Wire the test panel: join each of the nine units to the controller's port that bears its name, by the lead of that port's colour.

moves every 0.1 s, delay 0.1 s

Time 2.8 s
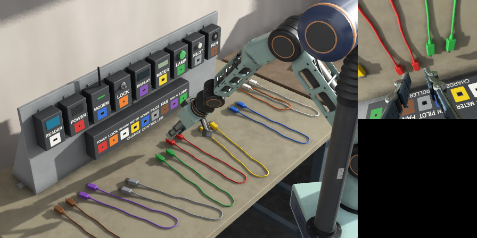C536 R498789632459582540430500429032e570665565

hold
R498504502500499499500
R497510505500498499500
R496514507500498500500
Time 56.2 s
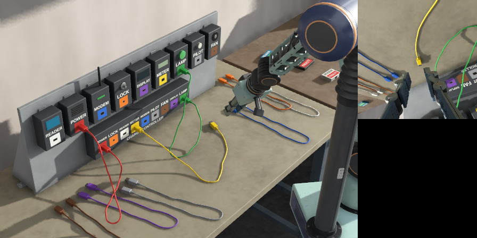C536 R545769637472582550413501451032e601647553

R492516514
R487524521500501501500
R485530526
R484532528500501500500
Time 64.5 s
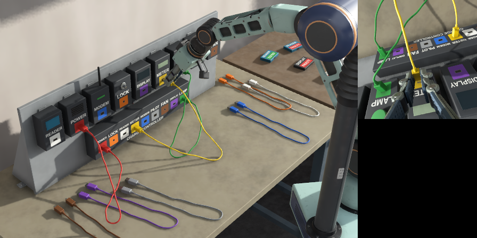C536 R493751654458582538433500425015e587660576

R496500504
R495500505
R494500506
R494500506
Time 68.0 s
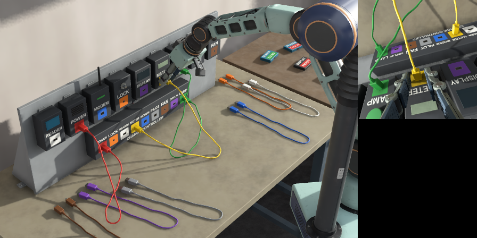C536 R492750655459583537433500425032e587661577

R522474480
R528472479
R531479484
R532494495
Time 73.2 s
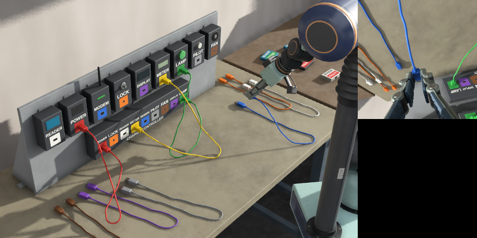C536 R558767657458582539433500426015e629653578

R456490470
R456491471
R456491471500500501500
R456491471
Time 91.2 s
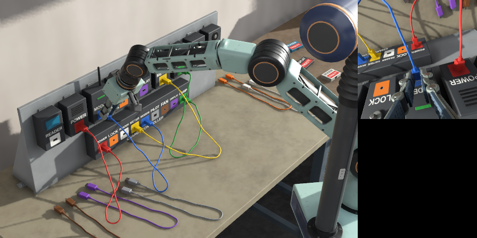C536 R446750605461585536432501426015e555676552

R489503512
R487503513
R488503513
R486503514
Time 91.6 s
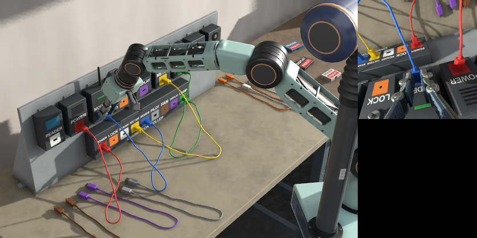C536 R446750605462585536432501426015e554677553

R485503516
R483503518
R496505503500500500500
hold
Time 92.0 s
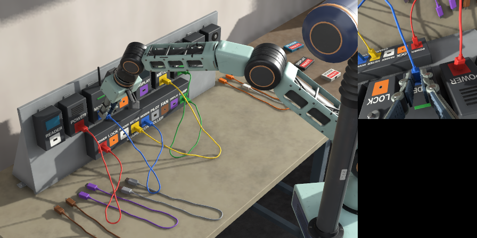C536 R445750606463586535432501426015e554678554

hold
hold
hold
hold
R499505500
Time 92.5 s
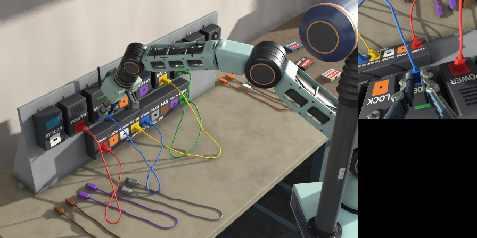C536 R446750606463586536432501426015e554677554

R501505498
R502504498
R502504498
hold
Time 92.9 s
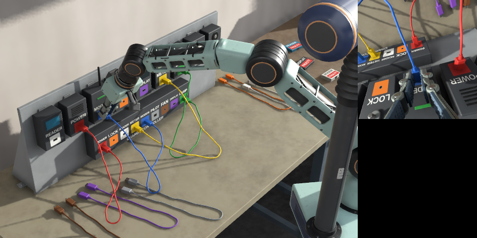C536 R446750606462585536432501426015e555676553

hold
R500500500500500500500
hold
hold
hold
R500500500500500500517
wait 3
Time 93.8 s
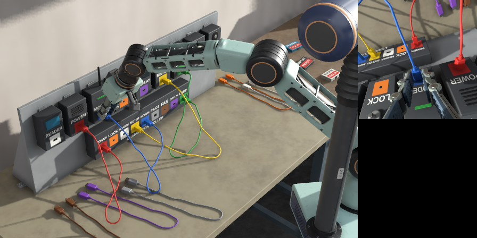C536 R446750606462585536432501426032e555676553

R502498497499500499500
R507492492
R513485487499500499500
R519479484
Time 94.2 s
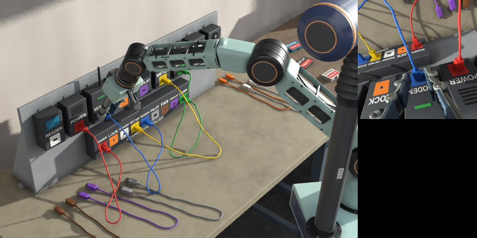C536 R448748603463586535432501426032e558672551

R525481489499500499500
R531493502498500498500
R536504515498500497500
R540511524498501497500
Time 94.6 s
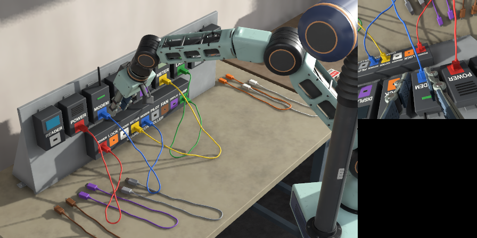C536 R462743603465587534432501426032e568663550

R543512526497501497500
R545513527497500497500
R544513527497500498500
R545513527498500497500
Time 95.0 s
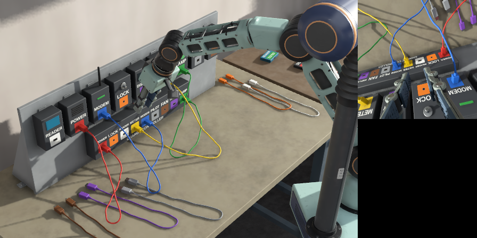C536 R478748613467589531432500427032e578657555

R545513528498501497500
R545513527497501497500
R545514527497500497500
R545513527498500497500
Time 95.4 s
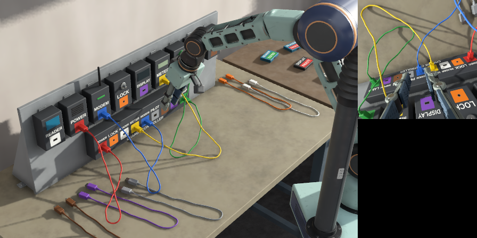C536 R501754627471592527432500427032e586654561

R544513527498500497500
R545513528498500497500
R545513528498501497500
R545513527498501497500
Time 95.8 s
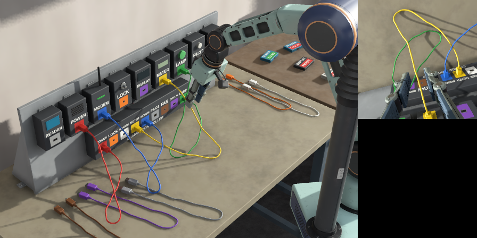C536 R518759638474593525432501427032e593653567

R545513527497501497500
R545513527497500498500
R545513528498500498500
R546514527498500497500
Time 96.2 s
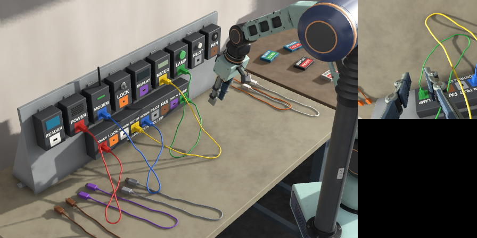C536 R537765650477595521431500427032e598655574

R544513527498500497500
R545513527498501497500
R546513527498501497500
R544513527498500497500
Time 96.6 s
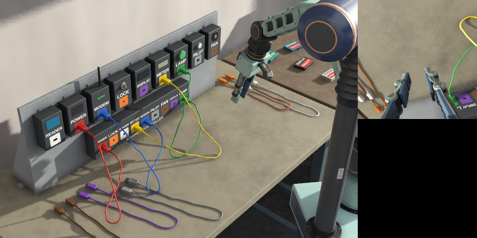C536 R557771663481597518431500428032e604658583

R544513527498500497500
R544513527498501498500e509513520
R544512526498501498500
R546513527498500497500
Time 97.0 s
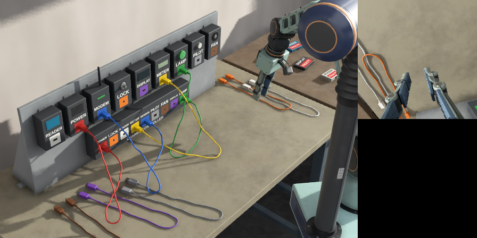C536 R576776675485598514431500428032e608664593

R541514527498500497500
R530515525
R517516522499501498500
R504515516
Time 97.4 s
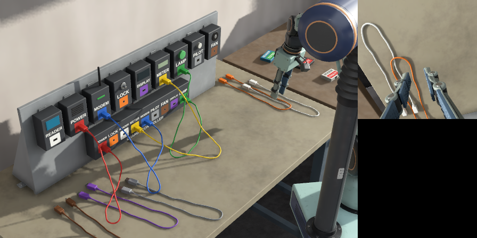C536 R592784687488599511431499428032e612673603

R495512511
R495506505
hold
hold
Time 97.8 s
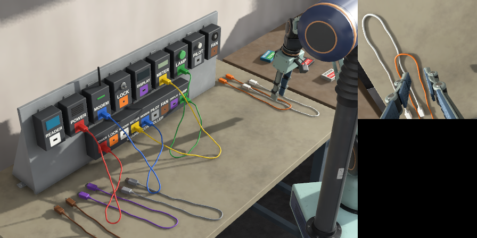C536 R590787690489599511430500428032e611677605

R499507501501501500500
R497515502501503501500
R497519502501503501500
R498519502501503501493
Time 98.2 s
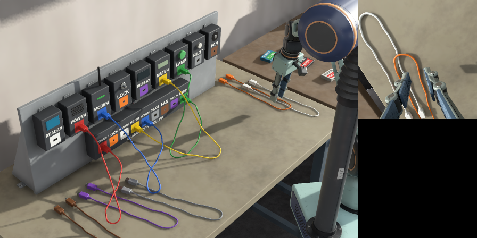C536 R590791691488599512428500430032e610679607

R499517500
R499514500
hold
R500502500
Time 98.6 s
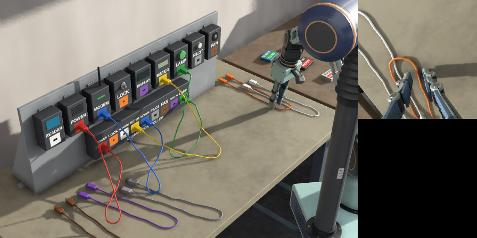C536 R589798691488598513427500432025e610681609

hold
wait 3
R500501500
R500502500
R500503501
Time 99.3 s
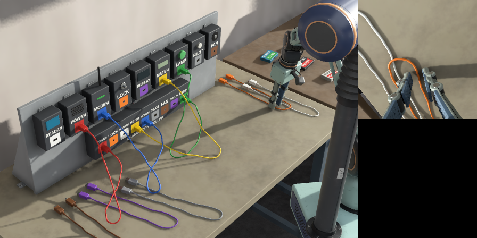C536 R589798691488598513427500432025e610682609

R500503501
R499503500
R499503500
R499503500500500500475
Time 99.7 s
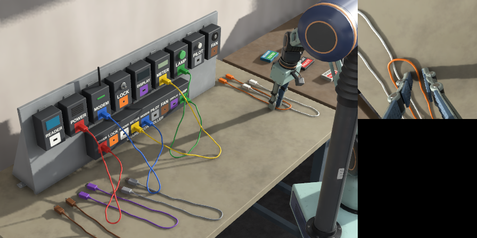C536 R589799691488598513427500432025e610682609

hold
hold
R501502501500500499500
hold
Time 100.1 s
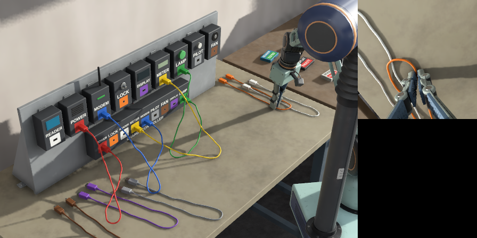C536 R589799691488598513427500432003e610682609

R500502500
hold
hold
R500503501
hold
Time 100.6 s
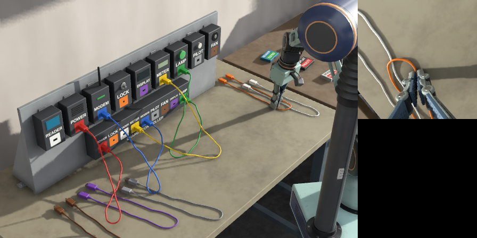C536 R589799691488599513427500432003e610683609

hold
hold
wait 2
R499494500501500499500
R498485500502501498500
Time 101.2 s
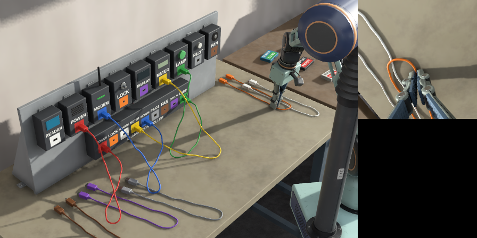C536 R589799691489599513427501432003e609682609

R496472500502501496500
R494465499502502495500
R491462500502503494500
R489463499502504494500
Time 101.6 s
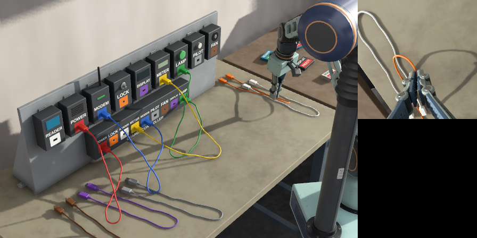C536 R586783691497598517425510435003e604675602

R487464499502504494500
R486465499501505495500
R486465500501505495500
R487469499501504495500
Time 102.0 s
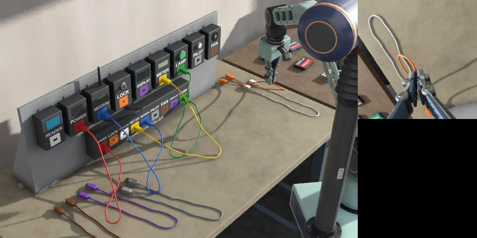C536 R580769691505598519422516440003e598671596

R490476500501503496500
R493484500501502497500
R498493500
R499497500
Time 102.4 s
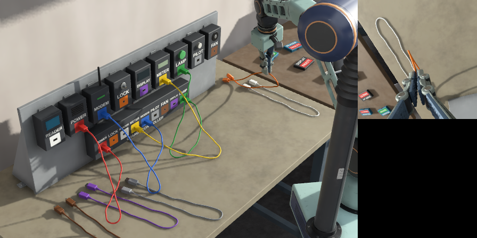C536 R577761690511597521421521443003e594670594

hold
hold
hold
R492502495500503501500
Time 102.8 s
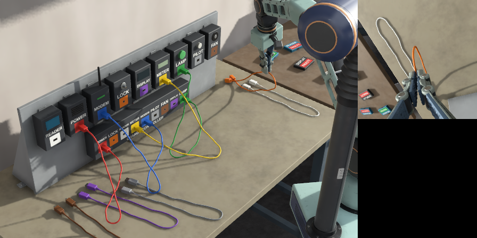C536 R577761690510597521421521442003e594670594

R483504490499508502500
R474506484499512503500
R469508480498515504500
R471508477498516504500
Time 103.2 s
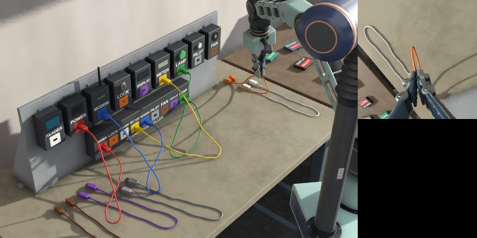C536 R566764683509598517410516459003e590671592

R476510476497516504500
R482512472498512504500
R488515468498507504500
R497517465498503503500
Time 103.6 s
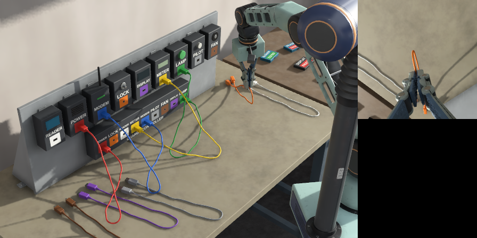C536 R559769671507599513404510473003e587668587

R505518465498500502500
R508519465498500502500
R510519464498500501500
R511519465498499501500
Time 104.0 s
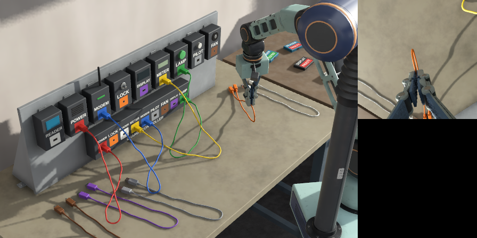C536 R563777656504599511404507473003e590661579

R512519465498499501500
R511520465498500502500
R509519467498500502500
R506517471498499501500
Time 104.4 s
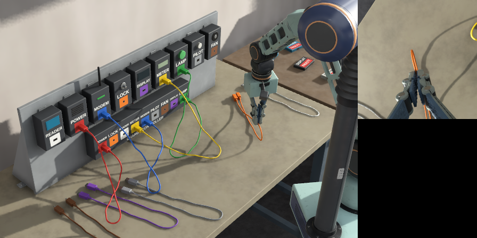C536 R568786641501600509404504472003e593657575

R504515475498499501500
R502514478498499501500
R501514480498499501500
R500515480498498500500
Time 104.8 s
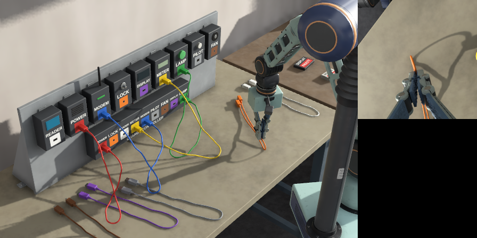C536 R569792631500600506404502471003e594656573

R499515480498498500500
R499513483498499501500
R500510487
R500506493
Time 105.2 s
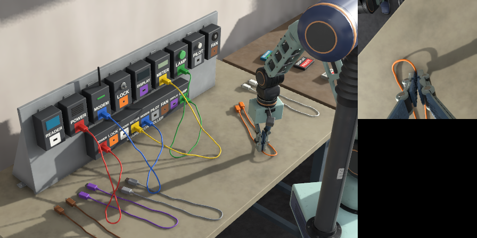C536 R569798623499600504405500469003e593657574

hold
R500500499
hold
R500500500500500500529
hold
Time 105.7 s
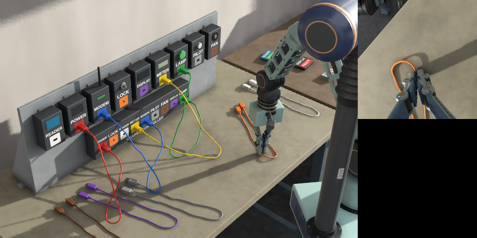C536 R569798622499600504405500469004e593657574

hold
hold
hold
hold
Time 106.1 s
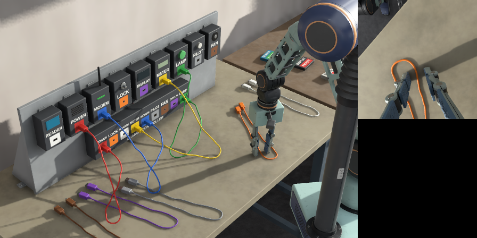C536 R569798622499600504405500469032e593657574

R500498499
R501492494
R502485489
R503483488501500501500
